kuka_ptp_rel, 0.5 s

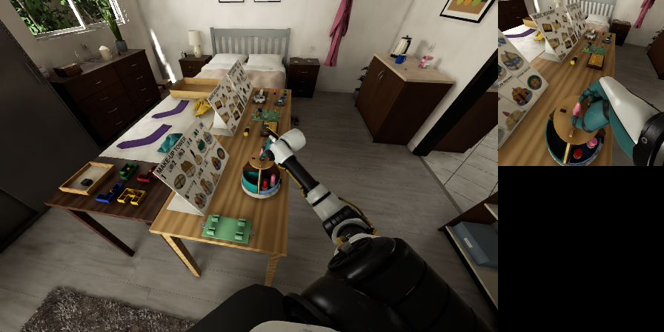R joints 15 41 94 28 -62 60, 572 -494 206, 37 35 -86, 70 -71 1, 21, tips 15 22 124, 15 72 125, 6 44 74, -10 40 66, -21 39 60. Torso joints 433. Base. Head -34 43. Camera 84 -92 744, 59 -39 -70, -56 -83 -1

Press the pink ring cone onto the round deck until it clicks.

PTP_REL {A1 0.96, A2 7.18, A3 1.93, A4 4.90, A5 -2.58, A6 3.54}
GRIP(45.7)
SET_thumb({thumb_x -0.2, thumb_y -17.2, thumb_z 0.0})
SET_index({index_x 0.2, index_y 17.8, index_z 0.0})
